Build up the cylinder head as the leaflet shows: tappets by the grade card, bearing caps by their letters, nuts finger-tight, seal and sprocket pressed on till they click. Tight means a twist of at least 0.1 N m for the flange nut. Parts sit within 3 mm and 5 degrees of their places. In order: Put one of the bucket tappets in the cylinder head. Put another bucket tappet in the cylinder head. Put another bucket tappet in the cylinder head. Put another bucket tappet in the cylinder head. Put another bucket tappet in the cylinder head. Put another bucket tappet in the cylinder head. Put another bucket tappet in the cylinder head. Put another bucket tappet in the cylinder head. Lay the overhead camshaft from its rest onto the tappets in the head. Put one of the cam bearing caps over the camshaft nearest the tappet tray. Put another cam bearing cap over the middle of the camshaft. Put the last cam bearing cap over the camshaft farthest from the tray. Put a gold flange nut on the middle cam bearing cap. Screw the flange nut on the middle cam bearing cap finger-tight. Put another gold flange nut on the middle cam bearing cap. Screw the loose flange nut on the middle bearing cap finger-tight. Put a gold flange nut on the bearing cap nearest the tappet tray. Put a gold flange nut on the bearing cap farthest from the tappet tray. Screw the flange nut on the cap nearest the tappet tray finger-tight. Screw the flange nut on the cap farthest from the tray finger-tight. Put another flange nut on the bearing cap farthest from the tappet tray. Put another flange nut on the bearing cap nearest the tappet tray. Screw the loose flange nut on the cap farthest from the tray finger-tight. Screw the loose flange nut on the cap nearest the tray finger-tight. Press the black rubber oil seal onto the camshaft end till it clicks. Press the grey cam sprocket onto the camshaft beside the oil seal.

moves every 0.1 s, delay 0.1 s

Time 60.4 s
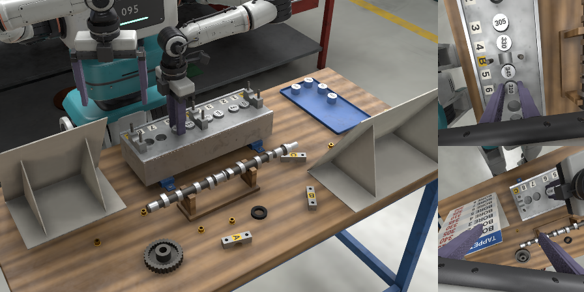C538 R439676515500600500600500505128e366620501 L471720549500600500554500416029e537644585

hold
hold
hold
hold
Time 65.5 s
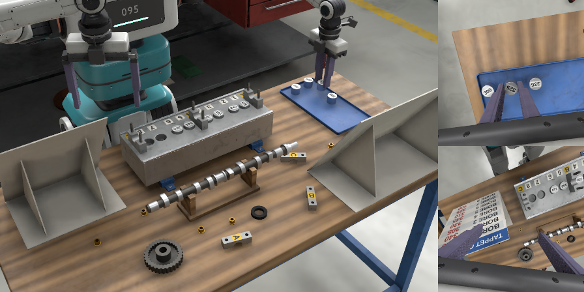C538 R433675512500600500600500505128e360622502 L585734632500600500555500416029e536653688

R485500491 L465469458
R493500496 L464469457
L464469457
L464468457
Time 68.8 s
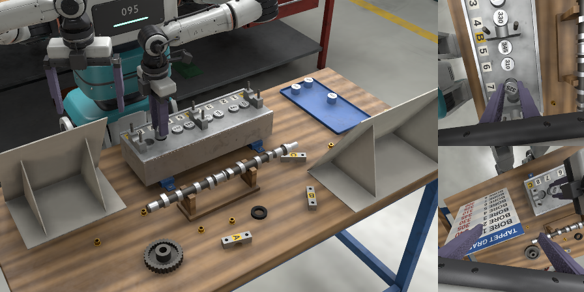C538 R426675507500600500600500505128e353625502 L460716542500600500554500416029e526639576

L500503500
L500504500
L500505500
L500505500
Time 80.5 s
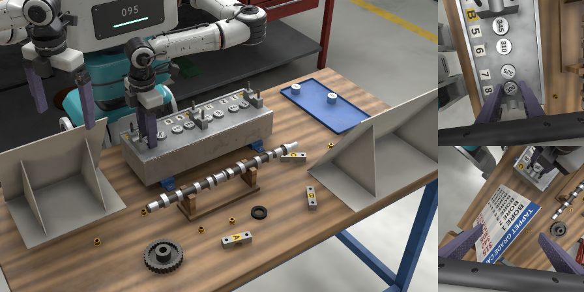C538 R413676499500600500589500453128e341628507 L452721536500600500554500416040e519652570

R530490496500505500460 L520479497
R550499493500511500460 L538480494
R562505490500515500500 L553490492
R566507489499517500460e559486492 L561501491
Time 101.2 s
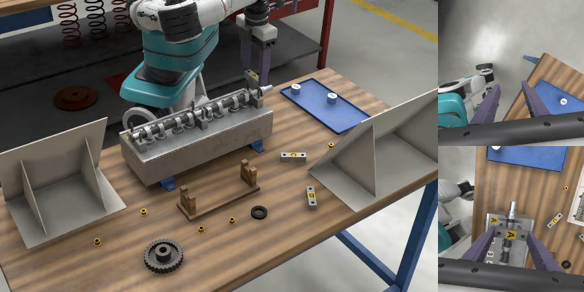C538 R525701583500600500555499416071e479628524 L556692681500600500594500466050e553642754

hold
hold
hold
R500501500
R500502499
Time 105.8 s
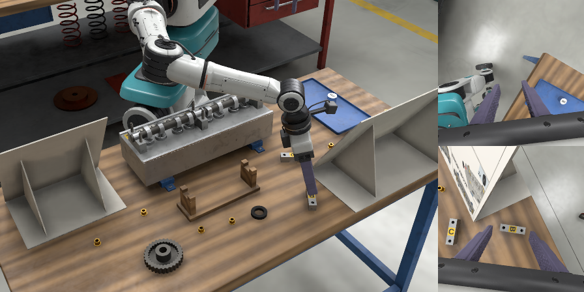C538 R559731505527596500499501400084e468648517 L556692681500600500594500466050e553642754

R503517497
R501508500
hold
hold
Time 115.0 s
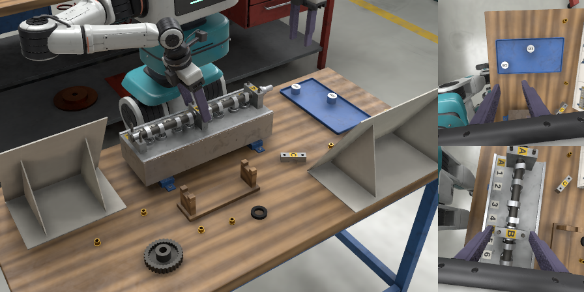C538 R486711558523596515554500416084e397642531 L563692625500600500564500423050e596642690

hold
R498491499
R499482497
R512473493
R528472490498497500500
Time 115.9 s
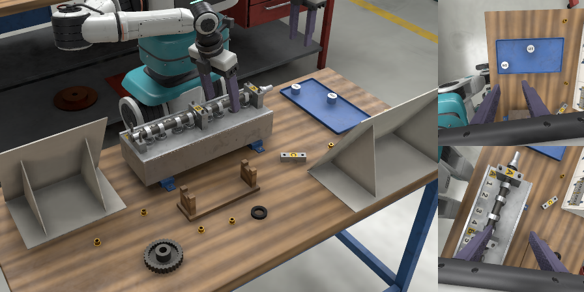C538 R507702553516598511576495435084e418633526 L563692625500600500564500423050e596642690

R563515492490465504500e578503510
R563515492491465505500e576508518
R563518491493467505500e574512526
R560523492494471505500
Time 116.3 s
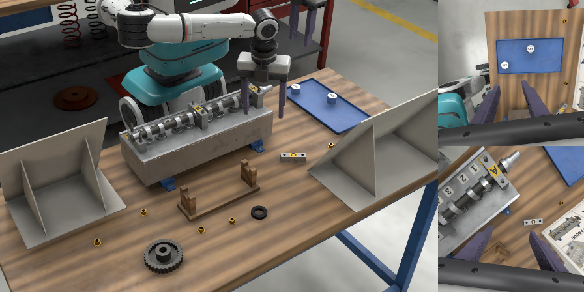C538 R534708549504600504598497482084e454634531 L563692625500600500564500423050e596642690

R548536494496482502500
R534549496
R518552496
R507546497
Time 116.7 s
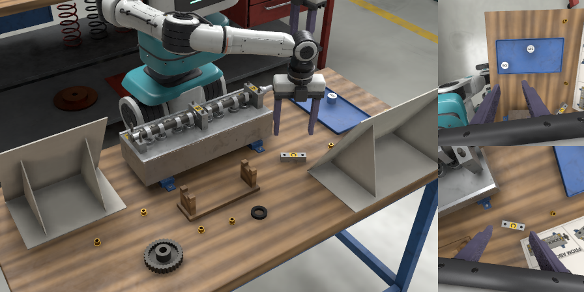C538 R552725548499600501600501504084e477645543 L563692625500600500564500423050e596642690

R501533498499500499500
R500520499
R500509499
hold
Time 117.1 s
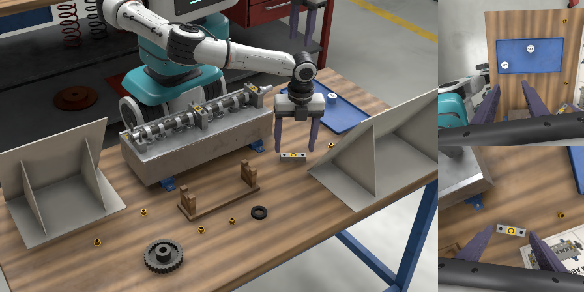C538 R553737547500600500600500504084e480653545 L563692625500600500564500423050e596642690

hold
hold
R500503500500501500500
R500507500500503500500
R501512500500503500500
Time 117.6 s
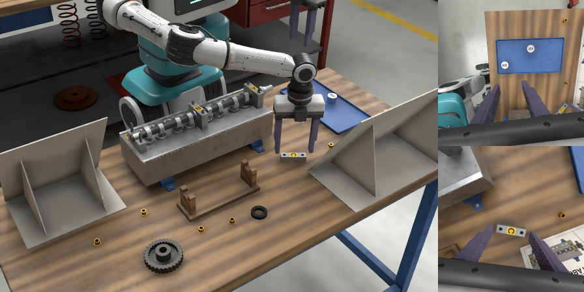C538 R553738547500600500600500503084e480654545 L563692625500600500564500423050e596642690

R501514500500502500500
R500511500
R500507500499501500460
R500503500499500500460
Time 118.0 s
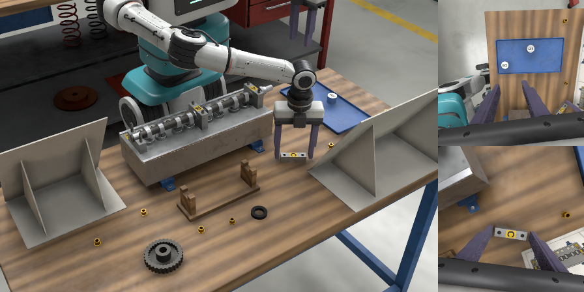C538 R553743547500600500600500500084e481657546 L563692625500600500564500423050e596642690

R500501500500500500460
hold
hold
hold
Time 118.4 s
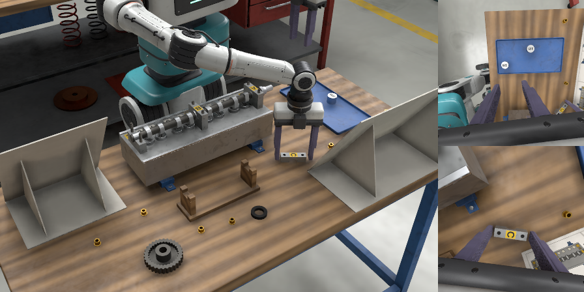C538 R553744547500600500600500499084e481657546 L563692625500600500564500423050e596642690

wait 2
R500500500500500500490
R500500500500500500490
R500499500500500500490
R500492500
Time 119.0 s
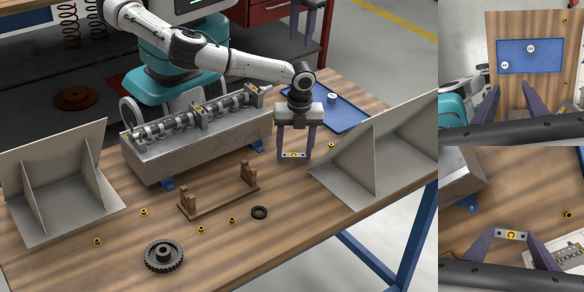C538 R553744547500600500600500499071e481657546 L563692625500600500564500423050e596642690

R500481500
R500463500
R499448501
R495440500
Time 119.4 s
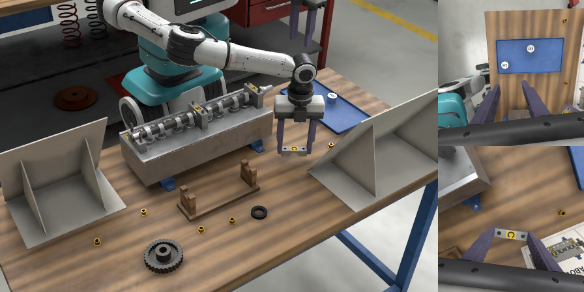C538 R553735547500600500600500499071e480652545 L563692625500600500564500423050e596642690

R487440499
R471449496501502500500
R454462493501506500500
R442477491501512501500e447479474
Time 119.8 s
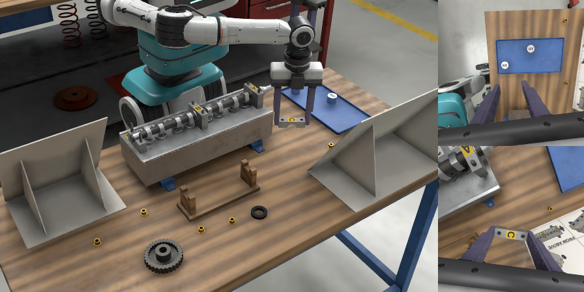C538 R547711546501600499600499498071e472638539 L563692625500600500564500423050e596642690

R436489491501517501500e443485477
R435495491501520501500e440491481
R434496491501520501500e438495486
R434496491501520502500e438498491
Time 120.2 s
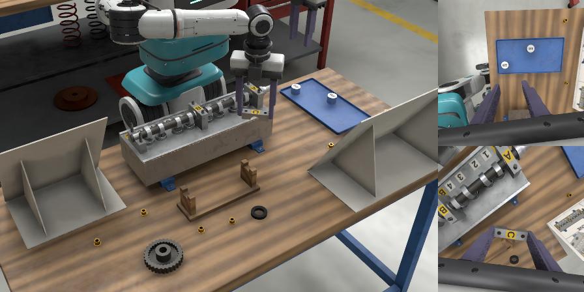C538 R521703542502600499597498476071e446631529 L563692625500600500564500423050e596642690

R434496491501520502500e436501496
R434496491501520501500e435503502
R434496491500520501500e434507507
R434496491500520501500e435511513
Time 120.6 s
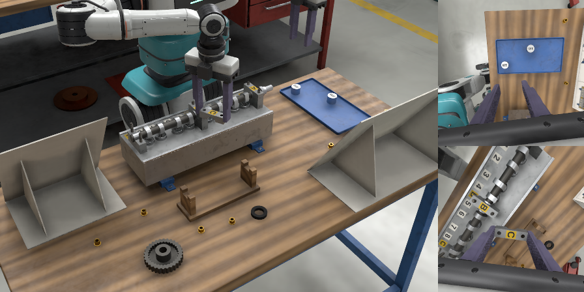C538 R492701538501600500586499448071e417631527 L563692625500600500564500423050e596642690

R434496491501520502500e436514519
R435496491501520501500
R438497492501519501500
R446501493501514501500
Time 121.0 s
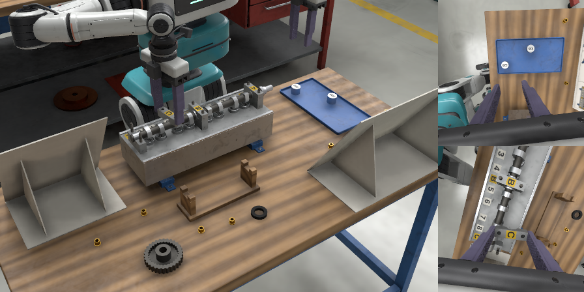C538 R464699534501600500567499426071e388638535 L563692625500600500564500423050e596642690

R458505494500509502500
R475510496500505502500
R490512498
R498508499
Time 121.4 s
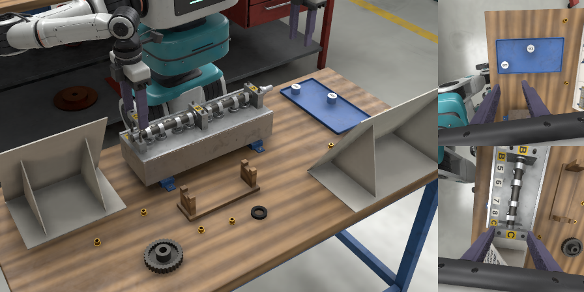C538 R446701532501600500555499416071e373647545 L562692625500600500564500423050e596642690

R500503500
hold
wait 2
R499501499
R499503499
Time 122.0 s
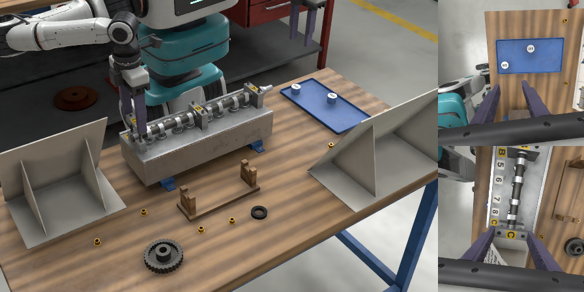C538 R446703532500600500554500416071e373648546 L563692625500600500564500423050e596642690

R500504499
R500505500
R500505500
R500505500
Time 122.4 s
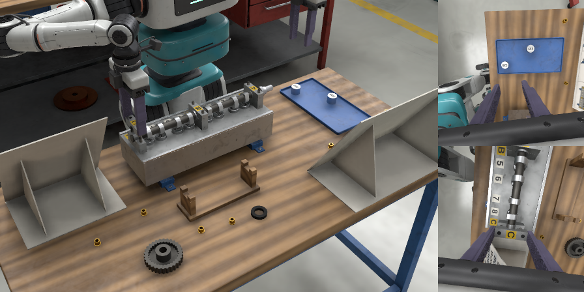C538 R445705532500600500554500416071e373648546 L563692625500600500564500423050e596642690

R500505500
R500505500
R500504500
R500504500
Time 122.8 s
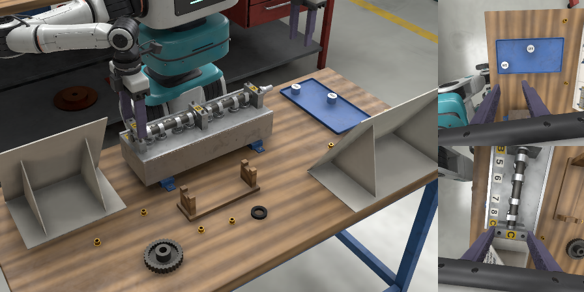C538 R445707532500600500554500416071e372649546 L563692625500600500564500423050e596642690

R500505500
R500505500
R500505500
R500505500
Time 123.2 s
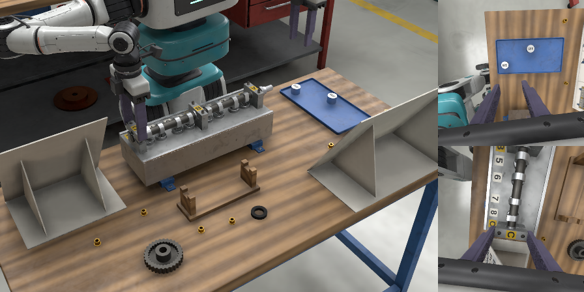C538 R445709532500600500554500416071e372649546 L563692625500600500564500423050e596642690

R500505500
R500504500500500500513
R500502500
R500501500
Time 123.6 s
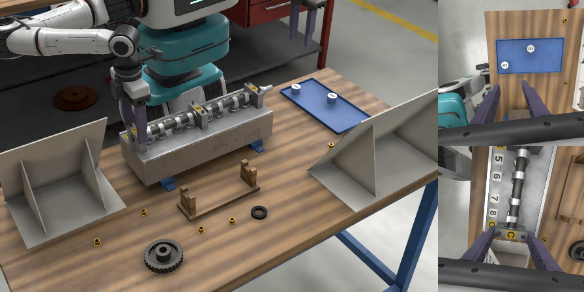C538 R445711532500600500554500416071e372650546 L563692625500600500564500423050e596642690

hold
hold
hold
hold
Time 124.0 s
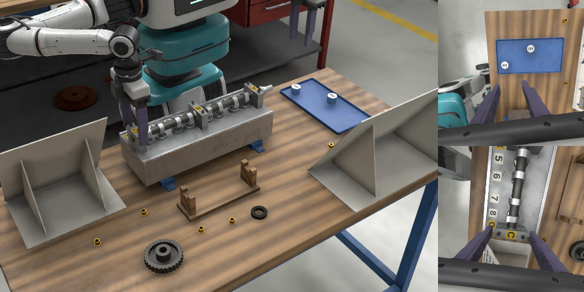C538 R445711532500600500554500416084e372650546 L563692625500600500564500423050e596642690

hold
R500491500
R501480498
R508467491
R516463481500498500460
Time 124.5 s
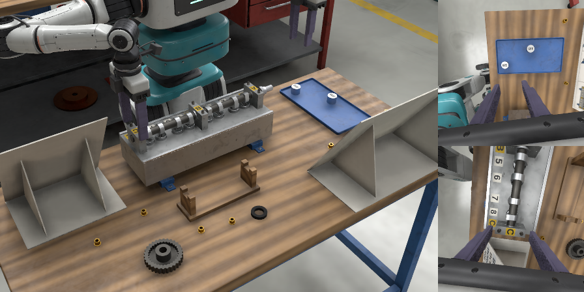C538 R446705531500600500554500416084e372649546 L562692625500600500564500423050e596642690

R527479467500489500460e528478479
R535503456500478500460
R538518450500470500500
R539524450499465500461
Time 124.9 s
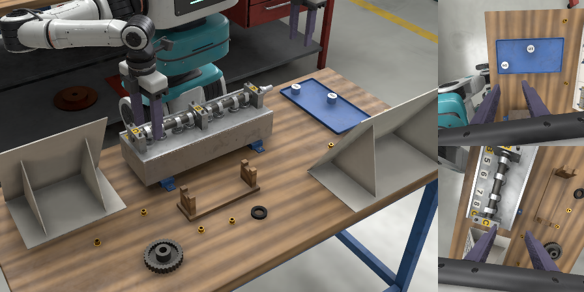C538 R458700516500600501572501430054e384641537 L563692625500600500564500423050e596642690

R539525450498462499500
R539526451498462499500e549499482
R539527451498463499500
R538529451498465499500
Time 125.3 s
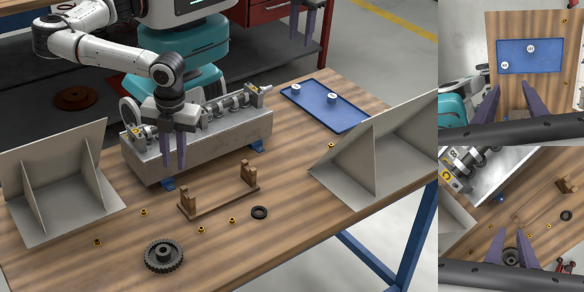C538 R475710494500600501598500478026e405639528 L563692625500600500564500423050e596642690

R532539458499476500500
R526547466498489500500
R515549479
R506544490
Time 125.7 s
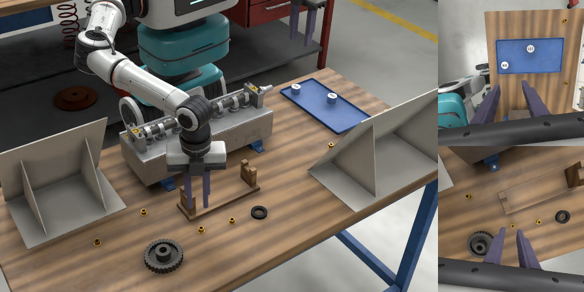C538 R488727478500600501600500507026e429646524 L563692625500600500564500423050e596642690

R501533496
R500520498
R500509499
R500503500
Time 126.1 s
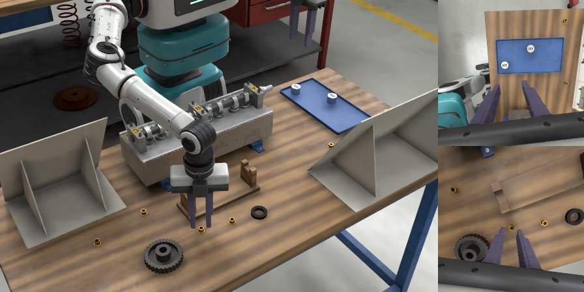C538 R489739477500600500600500507026e433654524 L563692625500600500564500423050e596642690

hold
hold
R500503501500507500500
R500506503500514500500
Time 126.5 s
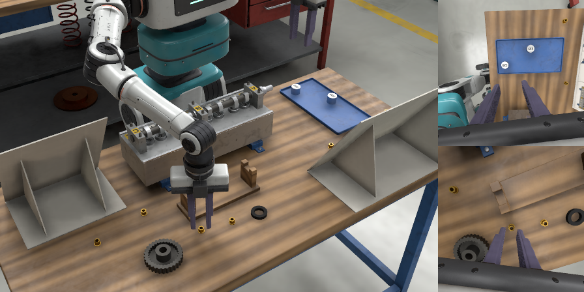C538 R489740477500600499600500506026e433654524 L563692625500600500564500423050e596642690

R499509504501517500500
R499511503501516500500
R500511502500510500500
R501508501500503500474
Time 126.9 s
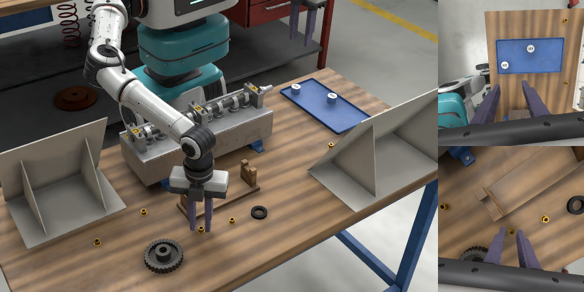C538 R489744478500600500598500483026e433656524 L563692625500600500564500423050e596642690

hold
hold
hold
R500499500
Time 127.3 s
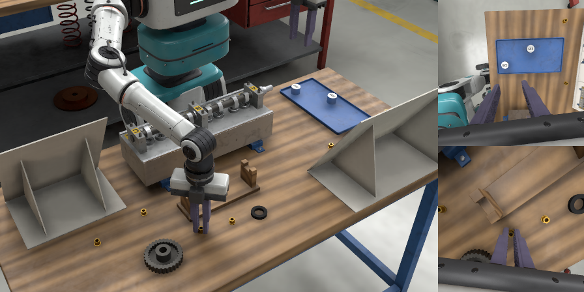C538 R489745478500600500598500482012e434657524 L563692625500600500564500423050e596642690

R500492500
R499482500
R500466502e491480498
R500453507e488474500
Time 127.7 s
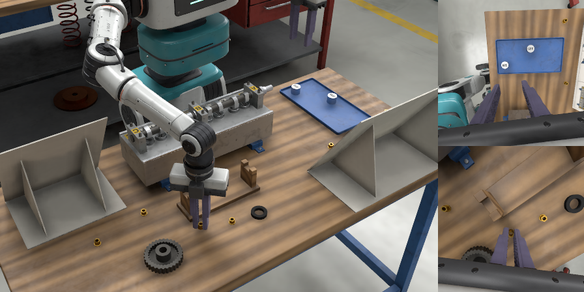C538 R489740478500600500598500482012e433655524 L563692625500600500564500423050e596642690

R500449519500500500500e481471501
R499453533500497500500
R499463543501482500500
R500475549501465501500
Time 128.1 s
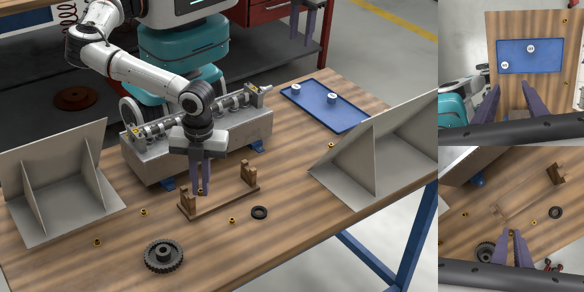C538 R489719489501600499599499487012e424643524 L563692625500600500564500423050e596642690

R500483552501456501500
R500485554501454501500
R500486554501454501500
R500486554501454501500e495493502
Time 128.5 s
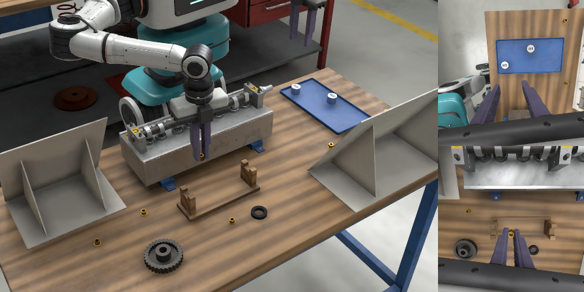C538 R489711511500600499587500549012e415639526 L563692625500600500564500423050e596642690

R500486553501454501500e498491502
R501486553501454501500e501492501
R501486553501455501500e505494500
R500487551502458501500e507493500
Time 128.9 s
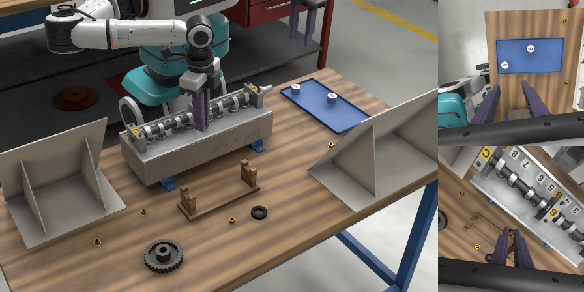C538 R489704534500600499536501593012e414636527 L563692625500600500564500423050e596642690

R500492544502468500500e509492501
R501498536501479500500e510495500
R501506522501490500500
R500510509501497500500
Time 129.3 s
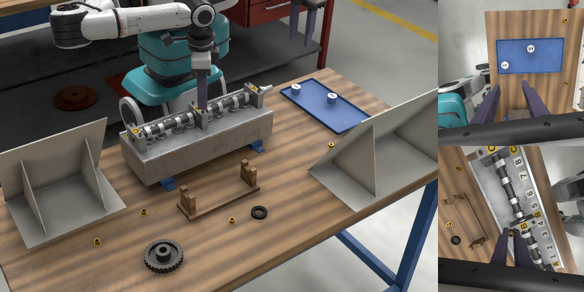C538 R489702551500600499495501600012e417633527 L563692625500600500564500423050e596642690

R500508502
R500503500
hold
hold
hold
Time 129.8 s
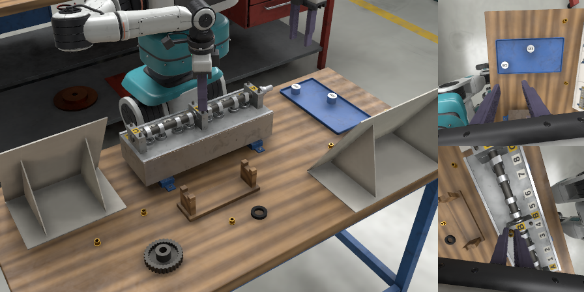C538 R489704552500600500494500600012e418634526 L563692625500600500564500423050e596642690

R500502499
R500504499
R500504500
R500504500
R500505500
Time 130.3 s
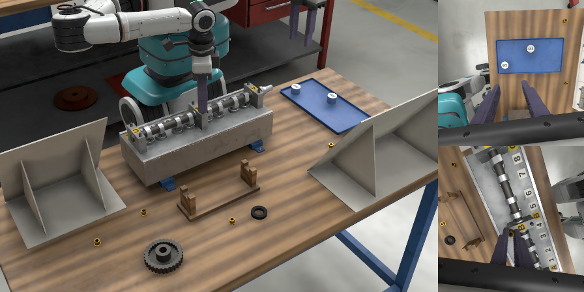C538 R489705552500600500495500600012e418634526 L563692625500600500564500423050e596642690

hold
hold
R501502499500516500500
R500502499500534500500
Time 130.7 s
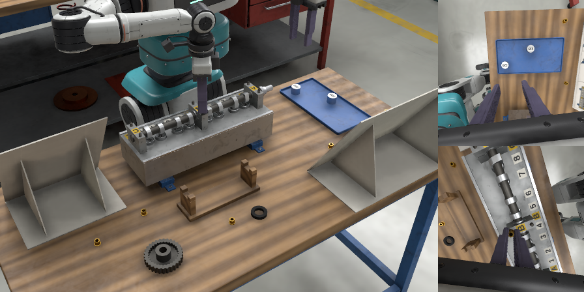C538 R489706552500600500495500600012e418635526 L562692625500600500564500423050e596642690

R500502499500547500500e500495501
R500502499500553500500
R500502499500556500500
R500502499500557500500e501494502
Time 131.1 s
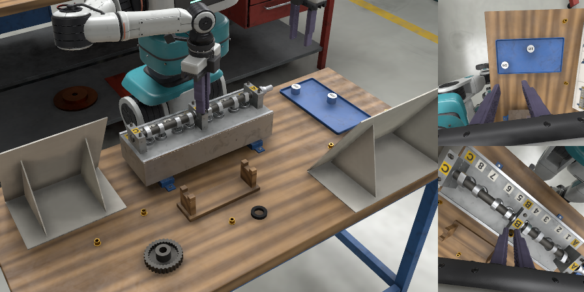C538 R489706552500600500555500584012e418633526 L563692626500600500564500423050e596642690

R500502499500557500500
R500502499500556500500
R500501499500556500500e501493502
R500501499500557500500
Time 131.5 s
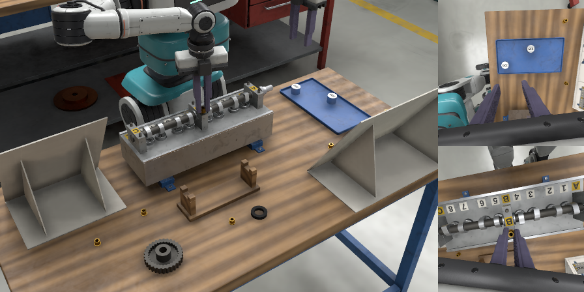C538 R489706552500600500599500515012e418631527 L563692626500600500564500423050e596642690

R500501499500557500500
R499501499500556500500
R499501499500556500500e499493502
R499501499500557500500
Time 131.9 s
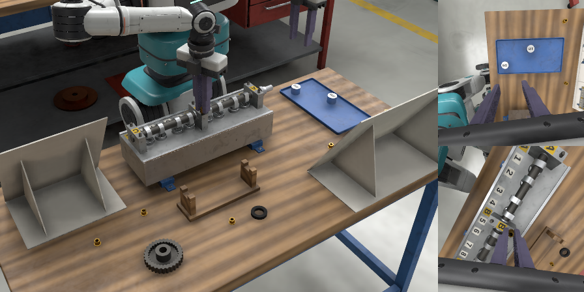C538 R489706552500600500577500436012e419629528 L563692625500600500564500423050e596642690

R499501499500557500500
R499501499500557500500e500492503
R499501499500557500500
R499501499500556500500
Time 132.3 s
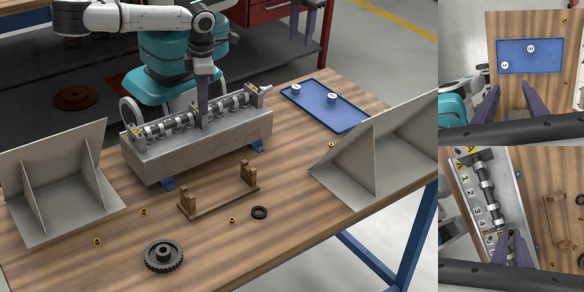C538 R489706552500600500504500400012e419626529 L563692625500600500564500423050e596642690

R499501499500556500500e501492503
R499500499500557500500
R499500500500557500500
R499500500500556500500e502491504
